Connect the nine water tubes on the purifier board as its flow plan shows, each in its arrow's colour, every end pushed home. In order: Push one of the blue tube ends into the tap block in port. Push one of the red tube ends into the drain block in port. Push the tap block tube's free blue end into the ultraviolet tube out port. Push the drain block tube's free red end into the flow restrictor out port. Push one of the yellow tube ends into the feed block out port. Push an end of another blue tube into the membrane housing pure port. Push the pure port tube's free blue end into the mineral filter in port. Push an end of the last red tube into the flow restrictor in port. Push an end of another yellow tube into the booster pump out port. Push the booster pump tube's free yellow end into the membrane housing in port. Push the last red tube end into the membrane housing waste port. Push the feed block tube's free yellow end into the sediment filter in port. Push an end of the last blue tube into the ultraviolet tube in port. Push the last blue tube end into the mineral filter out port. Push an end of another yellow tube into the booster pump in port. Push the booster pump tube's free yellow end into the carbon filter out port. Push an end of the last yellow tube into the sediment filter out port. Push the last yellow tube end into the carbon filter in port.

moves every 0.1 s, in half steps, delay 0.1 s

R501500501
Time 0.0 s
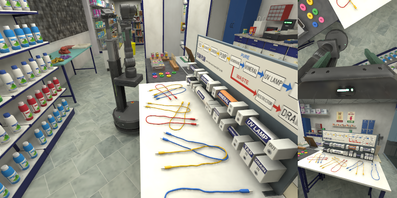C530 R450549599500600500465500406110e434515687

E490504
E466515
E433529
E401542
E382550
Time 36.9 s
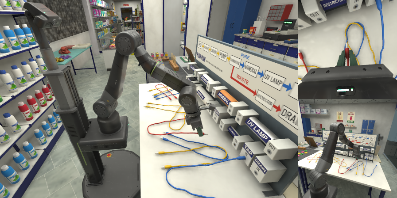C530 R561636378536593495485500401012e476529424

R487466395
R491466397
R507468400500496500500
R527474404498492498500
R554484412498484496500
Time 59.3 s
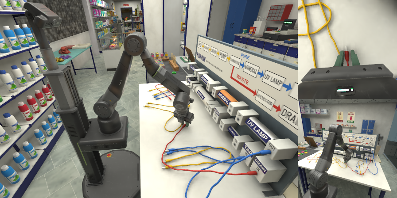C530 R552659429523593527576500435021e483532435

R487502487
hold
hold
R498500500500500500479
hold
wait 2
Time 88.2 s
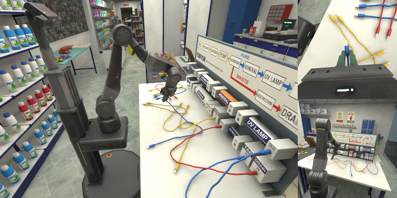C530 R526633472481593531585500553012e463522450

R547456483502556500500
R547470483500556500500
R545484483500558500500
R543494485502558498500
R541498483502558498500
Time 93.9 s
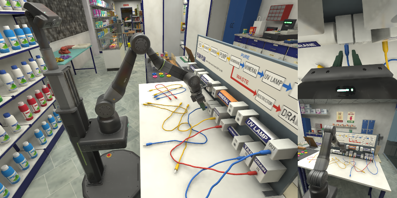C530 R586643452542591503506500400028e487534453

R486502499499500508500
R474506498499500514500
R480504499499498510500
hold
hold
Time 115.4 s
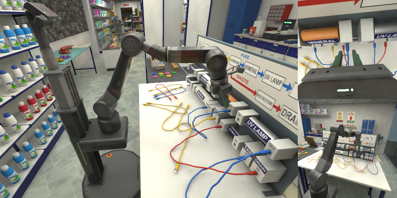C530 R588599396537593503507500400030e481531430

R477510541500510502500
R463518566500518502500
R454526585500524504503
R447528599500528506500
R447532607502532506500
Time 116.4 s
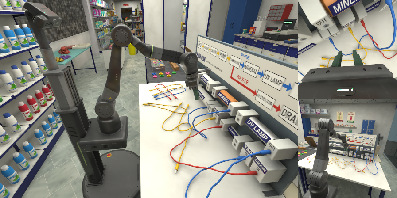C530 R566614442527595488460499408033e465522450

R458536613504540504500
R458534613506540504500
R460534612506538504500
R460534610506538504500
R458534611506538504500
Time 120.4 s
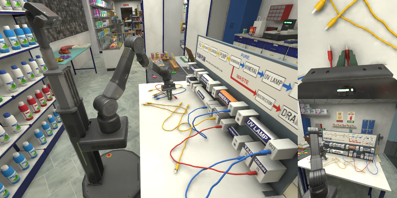C530 R539659512513593466406500465012e475542494

hold
R498480496
R495460490
R483450461500506500500
R471450430500512500500
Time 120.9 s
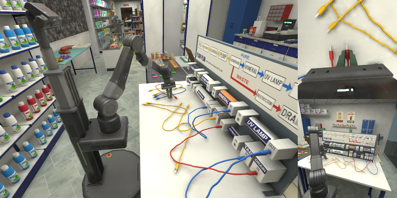C530 R537653508512593466406500466012e472538489

R462458411500514500500
R457466401500516500500
R455468399500516500500
R455468397500516500500
R459472395500514500500
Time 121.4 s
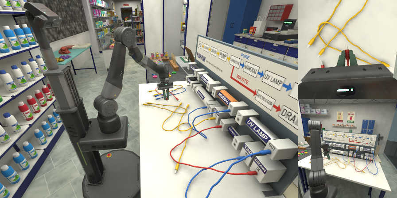C530 R525642479507594465402501482012e462525471

R463474395500510502500
R467476394498506502500
R471478392498502500500
R475482392498496500500
R481484390500492500500
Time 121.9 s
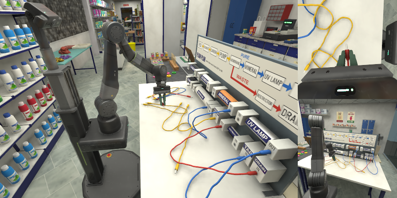C530 R517637452506593465401500484012e450519455

R484486389500490500500
R486486389498490500500
R488486389498488500500
R488488389498488500500
R490488389498486500500
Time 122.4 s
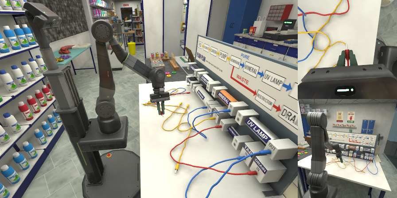C530 R513633421509594466403500474012e441516444

R492488389498484500500
R500488390498478498500
R512490391498470500500
R525492395498460500500
R539494404498452500500
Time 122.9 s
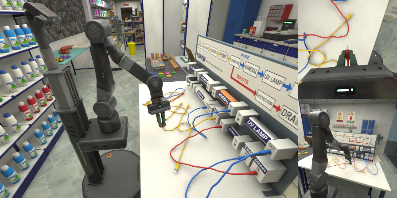C530 R516631389519594470416500446012e441516438

R546496417498446500500
R551498427498446500500
R551498433500446500500
R551500435500444500500
R560502442498446500500
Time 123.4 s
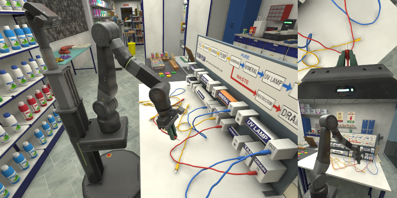C530 R528631371531594482449500414012e454519428

R575502455498450500500
R595504483500456500500
R612504508500464500500
R619502518500468500500
R617502520500468500500
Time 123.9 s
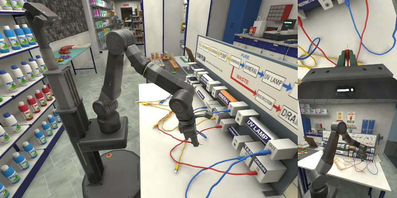C530 R556632366535594495485500401012e473528418

R613512518500470500500
R605522517500474500500
R589532514498482500500
R570534509498490498500
R548526505500496498500
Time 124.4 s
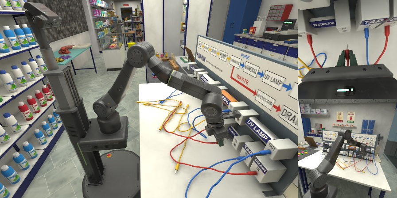C530 R584640370534594502507500400012e493542415

R530516502
R516508503
R506502502
R500500502
hold
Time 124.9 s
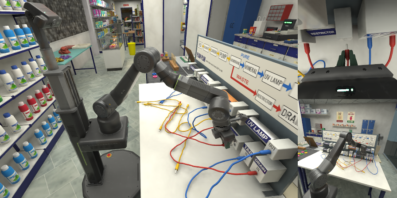C530 R587642370534594502506500400012e497546414

R498498502
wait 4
R498498506
hold
hold
hold
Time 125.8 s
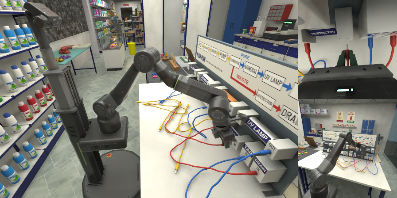C530 R587642371534594502506500400012e497546414

R502498502500500496500
R508498503501500492500
R510498503
R510498503500500496500
R512498503
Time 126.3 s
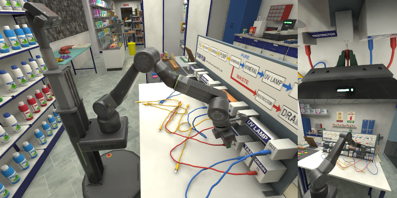C530 R590642371538592503506500400012e497546414

R512498503
R512498503
R514496503498500500500
R518496505
R518496505500500496500
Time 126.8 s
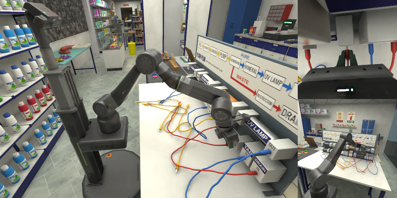C530 R593643371537593502506500400012e499548414

R520496505
R520496505500498494500
R524498506
R528498506
hold
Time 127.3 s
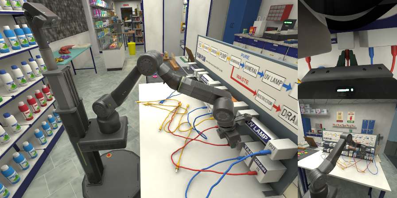C530 R595643371538592503506500400012e501550414

R522498505500500494500
hold
R520498505
R512496505
R504496504
R496496504500500496500
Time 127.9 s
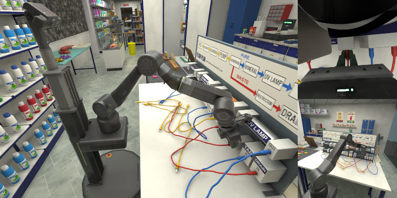C530 R595643371539592502506500400012e500549414

R490494503
R488494503500498500500
hold
hold
R490494505500500502518
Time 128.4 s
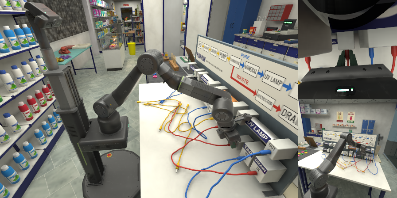C530 R595643371540592502506500400012e499548414

hold
R488494503502498500500
hold
hold
hold
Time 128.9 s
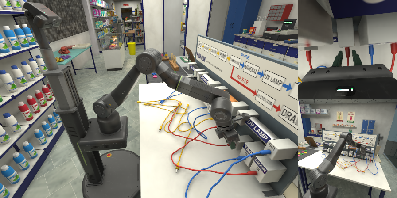C530 R593642371540592503506500400030e499548414

R494486502
R484464501
R478452500
R480458501
R486470501
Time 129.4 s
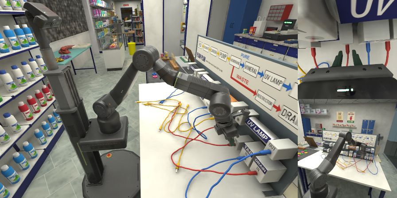C530 R590633371540592503507500400030e494543415

R492482501
R496490502
hold
hold
hold
R481490509500500502506
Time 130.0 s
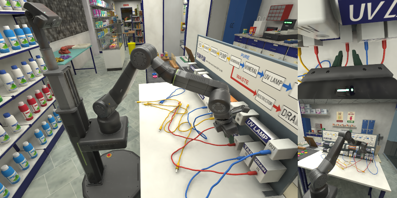C530 R589632371540592503507500400030e493542415

R461482517500500502520
R436472528498500502500
R417466536500500504528
R405460544500500506500
R399458545500500506516
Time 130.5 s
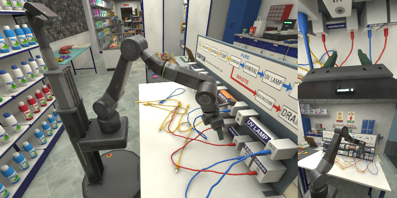C530 R571625379537593502507500400067e478530422

R395458547500500506500
R396458549500500506514
R400460559499500508500
R405464570501500510509
R416470582501500510500
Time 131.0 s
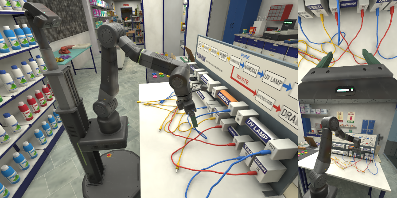C530 R541613396530595502506500400106e452518434

R427476593499500512504
R441482604499500512500
R454488611499500512500
R466494616501500514500
R474496618501500514500
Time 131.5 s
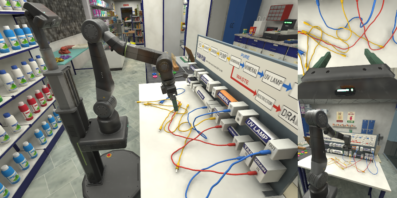C530 R529610423521598501506500400110e434515442

R474494616499500514500
R468494614501500512500
R460492612501498512500
R454486609501498512500
R449482605501500512500
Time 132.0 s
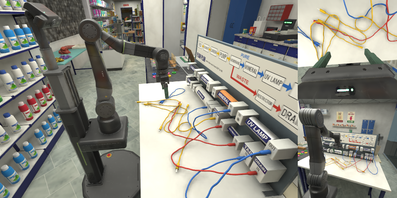C530 R517607456508600500507499400110e428515442

R443482598501500512500
R442480588501500510500
R447480575501500508500
R460486553502500506500
R476490532502500504500
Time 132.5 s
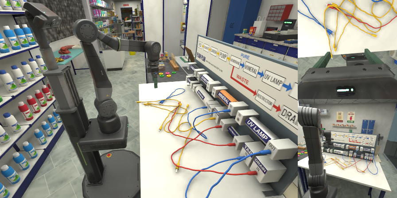C530 R504603474502600499507499400110e423515440

R489494517
R495498510
R498500504500500502500
hold
hold
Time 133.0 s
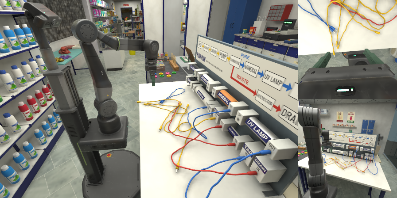C530 R503602477500600500507500400110e423515440

hold
hold
hold
R502502498
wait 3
R498502504500490500491
R493508508500480498470
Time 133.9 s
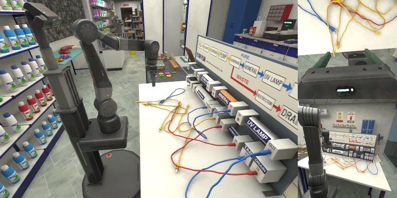C530 R503603477500600500510500400110e424515440

R491516511500466498500
R489520515502454498460
R487522519502448496465
R485524519502444496472
R485524519502442498500
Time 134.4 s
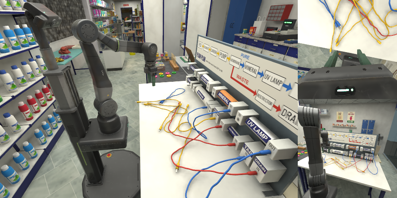C530 R500608481503600501546500411049e423515439

R487524519502442498492
R487522519502442498500
R487522519502442498497
R487520519504442498500
R487520517504442498500
